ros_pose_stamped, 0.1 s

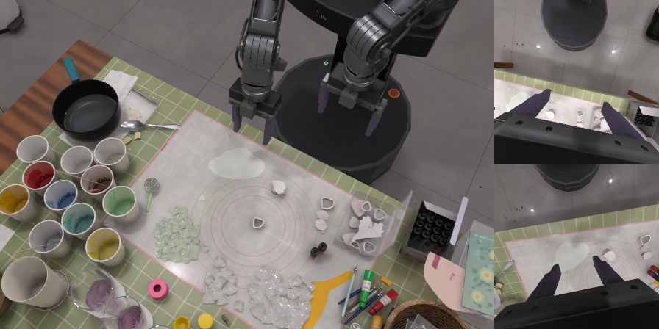R 623 -47 137, 15 1 -99, -6 100 0, 70. L 513 141 205, 0 0 -100, 0 100 0, 110. Camera 1122 267 1100, -38 -26 -89, -52 85 -2
right_pose: {position: {x: 0.6231, y: -0.0475, z: 0.1369}, orientation: {x: -0.032, y: 0.997, z: 0.001, w: 0.073}}
right_gripper: {position: 0.0700}
left_pose: {position: {x: 0.5131, y: 0.1409, z: 0.2053}, orientation: {x: 0.000, y: -1.000, z: 0.000, w: 0.001}}
left_gripper: {position: 0.1100}

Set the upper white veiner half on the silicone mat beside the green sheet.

right_pose: {position: {x: 0.6451, y: -0.0052, z: 0.1169}, orientation: {x: -0.040, y: 0.995, z: 0.006, w: 0.094}}
left_pose: {position: {x: 0.5131, y: 0.1410, z: 0.2052}, orientation: {x: 0.000, y: -1.000, z: 0.000, w: 0.001}}
